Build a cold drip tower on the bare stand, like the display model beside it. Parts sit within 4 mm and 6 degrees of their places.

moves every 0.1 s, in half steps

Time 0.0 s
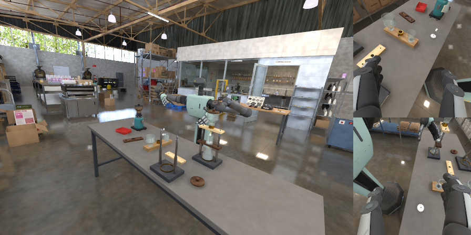C515 R485571664566559454450489414126t500425645i523574647m500574647r477574647e445562768 L561597578430568519523498597126t500576645i523426647m500426647r477426647e675569600

R501498502 L501498502
R501496502 L501496502
R501488502e499490498 L501488502e499492498
R502478503e500478500 L502478503e499478498
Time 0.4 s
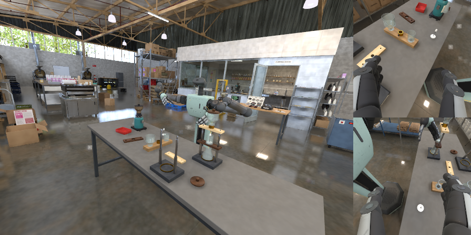C515 R485569664566559454450489414126t500425645i523574647m500574647r477574647e445561767 L561595578430568519523497597126t500576645i523426647m500426647r477426647e675568600

R501466504e499468498 L502466503e498470497
R500458503e498460497 L501460504e495466496
R501452502e499456496 L501450502e494464495
R501452502e498458494 L501450502e493468493
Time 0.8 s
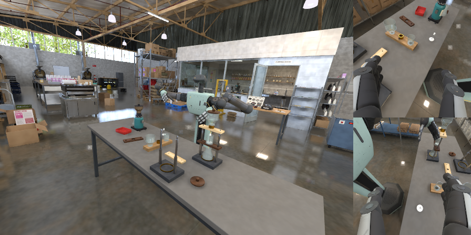C515 R485560664566559454450489414126t500425645i523574647m500574647r477574647e445552767 L561586578430568519523498597126t500576645i523426647m500426647r477426647e675560599

R501456502e499460496 L501456502e495466496
R501462502e499462498 L501462502e496466498
R502462503e499464498 L501460502e496468498
R502462503e498464497 L502462503e496468498
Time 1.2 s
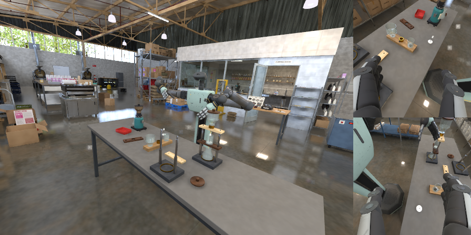C515 R485551665566559454450489414126t500425645i523574647m500574647r477574647e445544767 L561577578430568519524497597126t500576645i523426647m500426647r477426647e674553599

R501458502e499460498 L501458502e498462497
R501460502e500460497 L501462502e496464498
R501466502e499466498 L501464502e496470498
R501466502e498468497 L502464503e496470498
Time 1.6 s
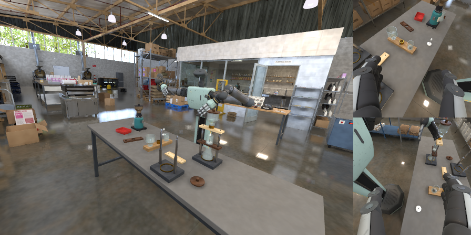C515 R485543664566559454450489414126t500425645i523574647m500574647r477574647e445536767 L561569578430569519523498597126t500576645i523426647m500426647r477426647e674544599

R501464502e498466497 L502464503e496468498
R502460503e499462498 L500462503e496464498
R502460503e499460498 L500462503e498462497
R500460503e499460498 L502460503e499462498
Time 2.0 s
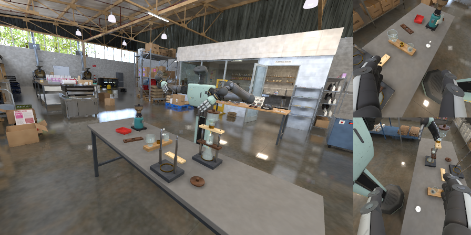C515 R485535664566559454450489414126t500425645i523574647m500574647r477574647e445528767 L560561578430569519524497597126t500576645i523426647m500426647r477426647e674536599

R500460503e499460498 L502460503e499464498
R502462503e499462498 L501460502e496466498
R502460503e499462498 L501458502e495466496
R501460502e499460498 L501460502e496464498
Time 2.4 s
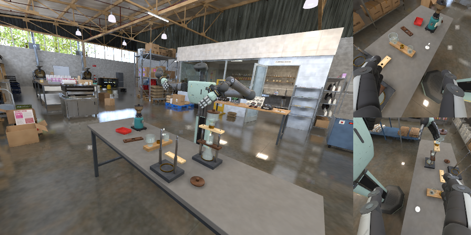C515 R485526664566559454450489414126t500425645i523574647m500574647r477574647e445519767 L561552578430568519524498597126t500576645i523426647m500426647r477426647e674527599

R501460502e499462496 L502462503e498466497
R501462502e498464497 L502464503e498468497
R502470503e500466500 L502470503e500464500
R502480503e500472503 L501478502e501466502
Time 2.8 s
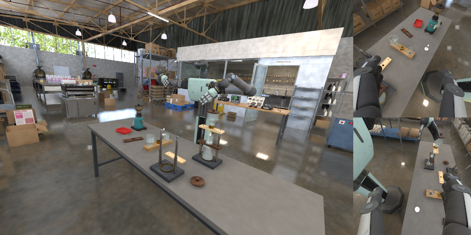C515 R485519664566559454450489414126t500425645i523574647m500574647r477574647e445511767 L561545578430568519523498597126t500576645i523426647m500426647r477426647e675519599

hold
hold
R501498502
hold
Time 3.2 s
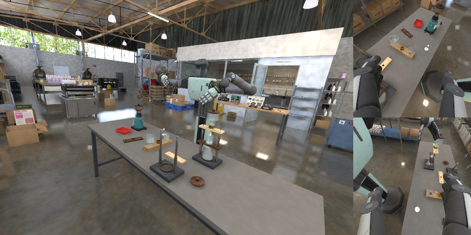C515 R485519664566559454450489414126t500425645i523574647m500574647r477574647e445510768 L561545578430569519523497597126t500576645i523426647m500426647r477426647e675517600

hold
hold
B500498500
B500493500
B500487500
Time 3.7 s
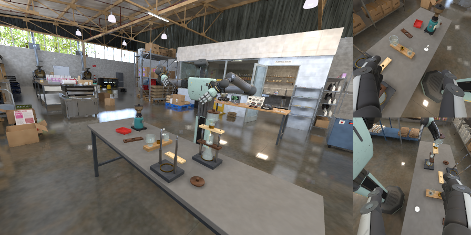C515 R484519665566559454450489414126t500425645i523574647m500574647r477574647e445509768 L560545579429568519523497597126t500576645i523426647m500426647r477426647e674517601

B500482500
B499477500
B499472500
B499467500
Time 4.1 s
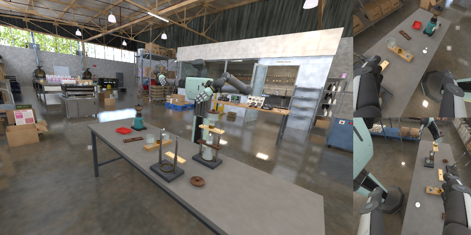C515 R476519673566559454450489414126t500425645i523574647m500574647r477574647e438509775 L551545586430568519524497597126t500576645i523426647m500426647r477426647e667517607

B499463500
B499458500
B500454500
B500450500
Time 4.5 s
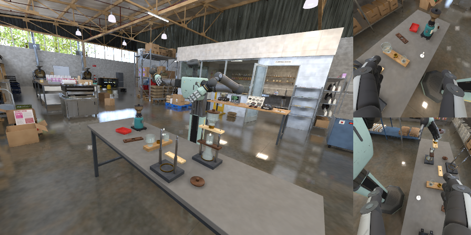C515 R462519685566559454450489414126t500425645i523574647m500574647r477574647e424509787 L538545599430568519524497597126t500576645i523426647m500426647r477426647e654517619

R498498504 B499446500
B498443500
B499440500
B499436500
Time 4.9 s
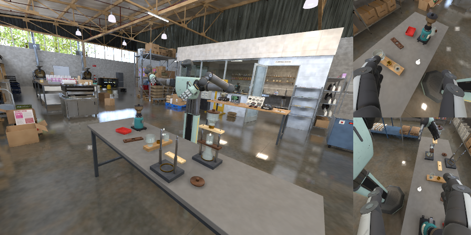C515 R443519703566559454450489414126t500425645i523574647m500574647r477574647e406509804 L519545616430568519523497597126t500576645i523426647m500426647r477426647e635517636

B499434500
B498431500
B499430500
B499429500
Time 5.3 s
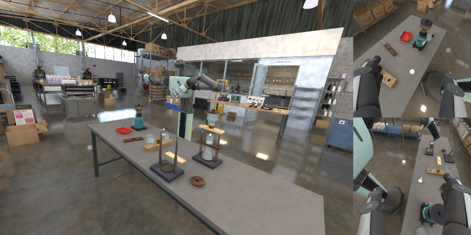C515 R420519723566559454450489414126t500425645i523574647m500574647r477574647e384509824 L496545637430568519523497597126t500576645i523426647m500426647r477426647e613517656

L502498503 B499427500
B498427500
B498427500
B498426500
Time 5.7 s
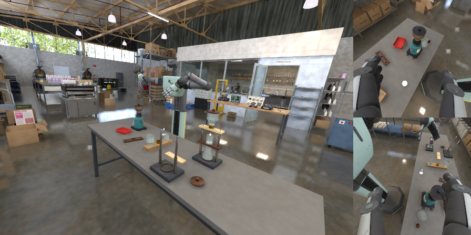C515 R396519745566559454450489414126t500425645i523574647m500574647r477574647e360509846 L472545659430568519523497597126t500576645i523426647m500426647r477426647e589517678

B499427500
B499427500
B499428500
B499430500
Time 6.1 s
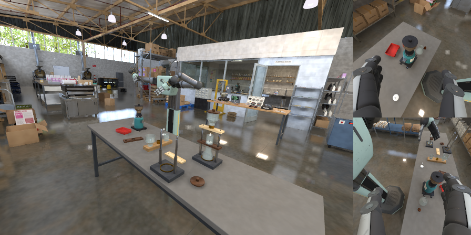C515 R372519767566559454450489414126t500425645i523574647m500574647r477574647e336509867 L448545680430569519523497597126t500576645i523426647m500426647r477426647e566517699

B499432500
B498434500
B498437500
B499439500
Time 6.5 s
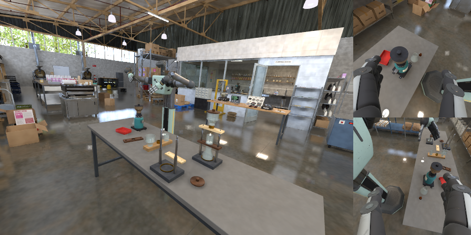C515 R352519786566559454450489414126t500425645i523574647m500574647r477574647e315509887 L428544700430569519523498597126t500576645i523426647m500426647r477426647e545517719

B499443500
B499446499
B499451499
B499454500
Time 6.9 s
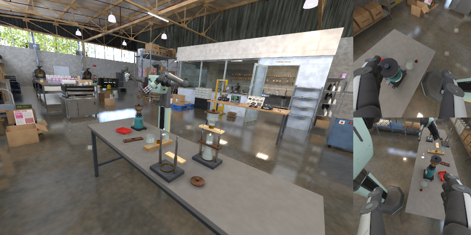C515 R334519802566559454450489414126t500425645i523574647m500574647r477574647e297509903 L410545715430569519524498597126t500576645i523426647m500426647r477426647e527517735

B499459501
B499463500
B500468500
B500473500
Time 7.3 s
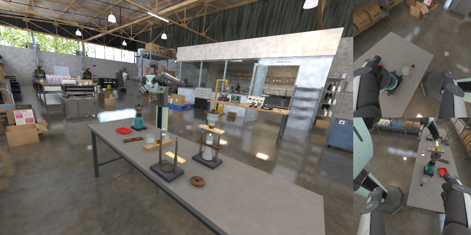C515 R323519812566559454450489414126t500425645i523574647m500574647r477574647e285509914 L399544726430569519523498597126t500576645i523426647m500426647r477426647e515517746

B500478500
B499483500
B499488500
B500494500
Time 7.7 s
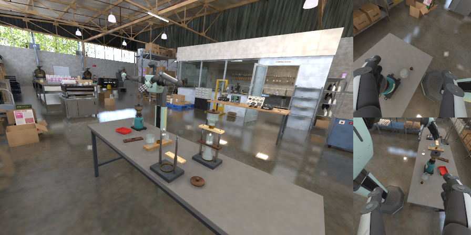C515 R318519817566559454450489414126t500425645i523574647m500574647r477574647e279509919 L394544730430569519524498597126t500576645i523426647m500426647r477426647e509517752

hold
hold
hold
hold
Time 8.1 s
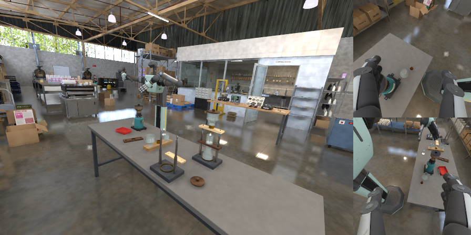C515 R318519816566559454450489414126t500425645i523574647m500574647r477574647e279509920 L394545730430568519524497597126t500576645i523426647m500426647r477426647e509517752

hold
hold
L495512506t500497500i500503500m500503500r500503500
L489532508t500493500i500507500m500507500r500507500
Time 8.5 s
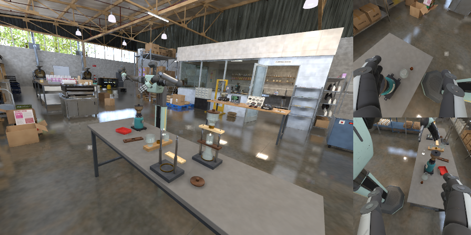C515 R318519817566559454450489414126t500425645i523574647m500574647r477574647e279509920 L394546730430569519523498597126t500575645i523427647m500427647r477427647e508517752

L481556511500498500500t500490500i500510500m500510500r500510500
L473572514t500489500i500510500m500510500r500510500
L467584518498496501500t500490500i500510500m500510500r500510500
L462592519498496501500t500492500i500511500m500511500r500511500
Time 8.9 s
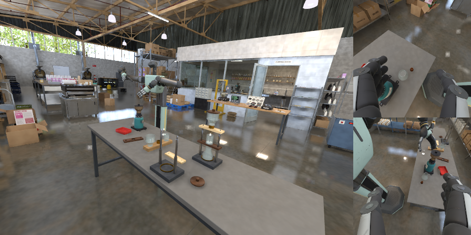C515 R318519816566559454450489414126t500425645i523574647m500574647r477574647e279509920 L386563733429569517522498598104t500562645i523440647m500440647r477440647e507520751

L464594518501496502500t500494500i500511500m500511500r500511500
L462596519501496502500t500494500i500511500m500511500r500511500
L464596518498494501500t500494500i500511500m500511500r500511500
L464594518t500493499i500510500m500510500r500510500
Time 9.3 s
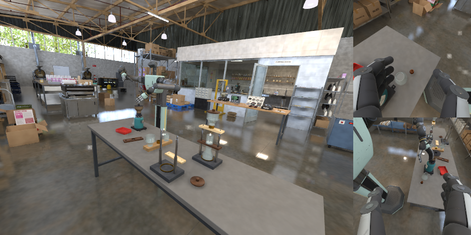C515 R318519816566559454450489414126t500425645i523574647m500574647r477574647e279509920 L379582736428568516519498598087t500556646i523452647m500452647r477452647e503531748

L464596518498494501500t500492499i500504500m500504500r500504500
L464594518498492501500t500491500i500504500m500504500r500504500
L469594519498486501500t500490500
L472590519498478504500t500496500i500504500m500504500r500504500
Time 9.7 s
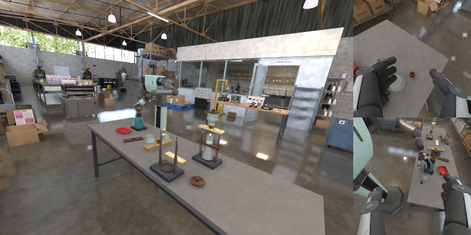C515 R318519816566559454450489414126t500425645i523574647m500574647r477574647e279509920 L370606741427568509511498599070t500546645i523458647m500458647r477458647e497545749

L480580517496470505500t500501500i500501500m500501500r500501500e497546519
L489566515496466505500t500500499
L498548511496464505500
L501536509496462505500t500490499i500505499m500505499r500505499
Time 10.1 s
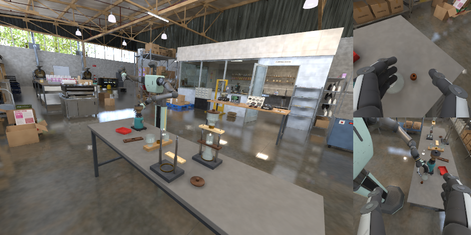C515 R318519816566559454450489414126t500425645i523574647m500574647r477574647e279509920 L367620743425565489486501599069t500546645i523459647m500459647r477459647e497554754

L503528508495462506500t500499500i500499500m500499500r500499500
L506522505495462506500t500498500i500500499m500500499r500500499
L508516504496464505500i500498500m500498500r500498500
L509514506496464505500i500499500m500499500r500499500
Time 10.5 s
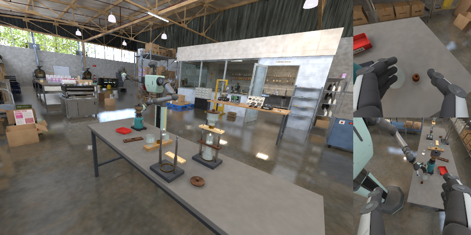C515 R318519816566559454450489414126t500425645i523574647m500574647r477574647e279509920 L368624743429562467459503591065t500543645i523460646m500460646r477460646e498563761

L511510505496464505500
L512508504496462505500e485558545
L511506502495462506500e474566550
L511508502493462505500e464572557
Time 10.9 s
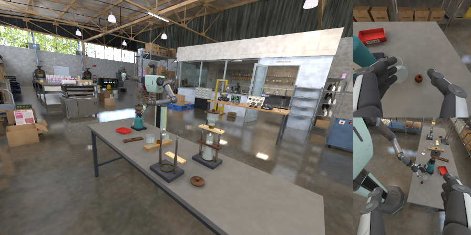C515 R318519816566559454450489414126t500425645i523574647m500574647r477574647e279509920 L371626744438558447436503577066t500543645i523459646m500459646r477459646e495575770

L513508501495462503500
L513508501495462503500
L511506502493462505500
L511508502493462505500
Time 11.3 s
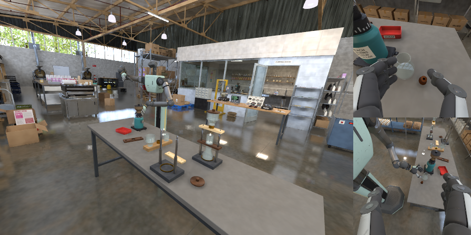C515 R318519817566559454450489414126t500425645i523574647m500574647r477574647e279509920 L373628744454555430418502557066t500543645i523459646m500459646r477459646e484590784

L510508500493464505500e430554578
L510508498493464505500e431548587
L507512493495468503500e438538582
L504518488497474502500e449526567
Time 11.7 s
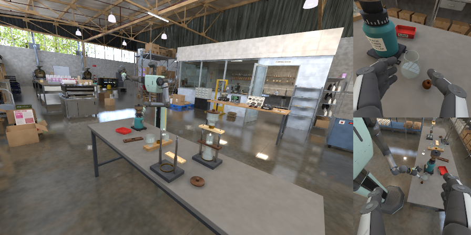C515 R318519817566559454450489414126t500425645i523574647m500574647r477574647e279509919 L374631743470552420406501535066t500543645i523459646m500459646r477459646e471600801

L501522480497484502500e466514546
L498522480498492501500e482508530
L500512486e491504516
L501502494
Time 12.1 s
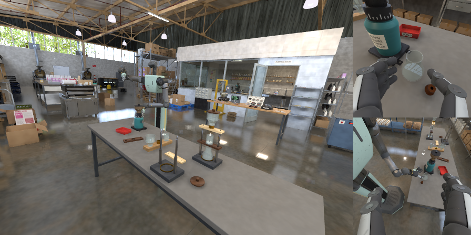C515 R318519817566559454450489414126t500425645i523574647m500574647r477574647e279509919 L374635739475551418405501530066t500543645i523459646m500459646r477459646e466602809

hold
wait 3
L504498499
hold
hold
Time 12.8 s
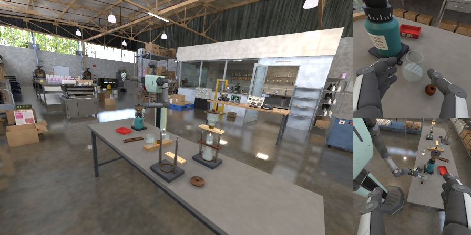C515 R318519817566559454450489414126t500425645i523574647m500574647r477574647e279509920 L374635739475551418405501530066t500543645i523459646m500459646r477459646e466602809

hold
L499504491
L493512480500500503500
L490518468
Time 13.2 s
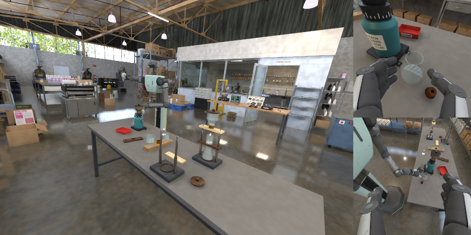C515 R318519817566559454450489414126t500425645i523574647m500574647r477574647e279509920 L373637737474550418405500530066t500543645i523459646m500459646r477459646e466602807

L489522464
L492520467498502501500
L492516471t500498500i500502500m500502500r500502500
L494512475t500495500i500505500m500505500r500505500
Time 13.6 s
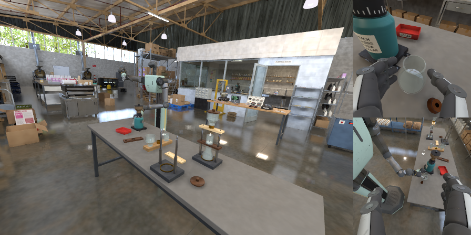C515 R318519817566559454450489414126t500425645i523574647m500574647r477574647e279509920 L370641729474550417405500530065t500542645i523460646m500460646r477460646e464602804

L496510481t500491500i500509500m500509500r500509500
L499506491t500489500i500511500m500511500r500511500
L500502497t500488500i500511500m500511500r500511500
Lt500494500i500502500m500502500r500503500
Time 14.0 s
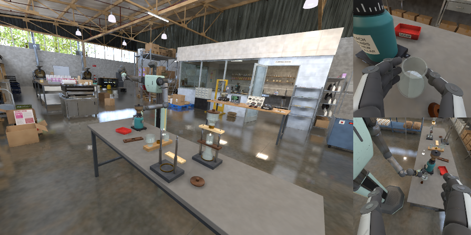C515 R318519817566559454450489414126t500425645i523574647m500574647r477574647e279509920 L370642727473550417405500530046t500535645i523471647m500471647r477466647e463602803

Lt500485497i500503499m500503499r500508499
Lt500476493i500507498m500507498r500514497
Lm500509498
Lt500474492i500512498m500514497r500521496
Lr500522495
hold
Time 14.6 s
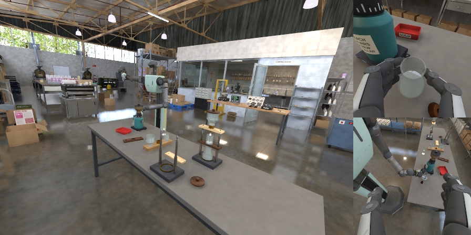C515 R318519817566559454450489414126t500425645i523574647m500574647r477574647e279509920 L370642727474550417405500530043t500532645i523473646m500471646r477466647e463602803

Li500510497r500521495
L504498499
L503486500
L502468499e499498491
L502442499e498498490
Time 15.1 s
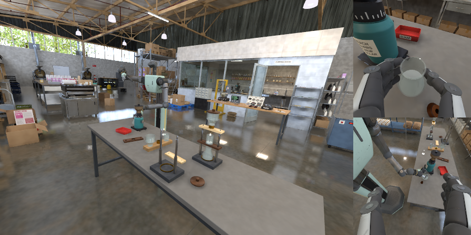C515 R318519816566559454450489414126t500425645i523574647m500574647r477574647e279509919 L370638727474550417405500530043t500532645i523473646m500471646r477467647e463602802

L503422500e493498490
L505408504e484502499
L507406510e473508528
L520422522e477512565
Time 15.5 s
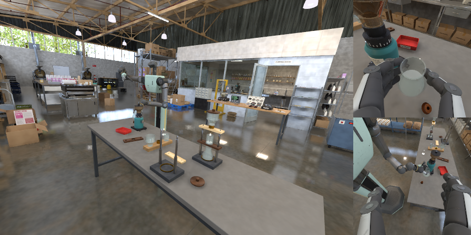C515 R318519816566559454450489414126t500425645i523574647m500574647r477574647e279509920 L371618729473550418405499531043t500532645i523473646m500471646r477467647e461602803

L538442537500498500500e490508587
L553466555e511500610
L567484568e537490616
L573496573e555478613
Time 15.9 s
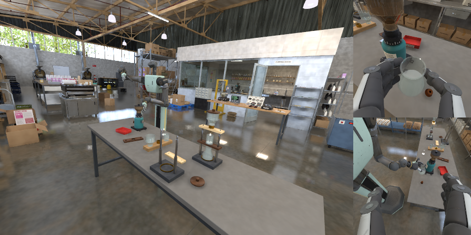C515 R318519817566559454450489414126t500425645i523574647m500574647r477574647e279509920 L382612741473550418405499530043t500532645i523473646m500471646r477467647e464602826

L573498573e568468594
L570498573e579462567
L568498572e585458548
L564500567500500500500
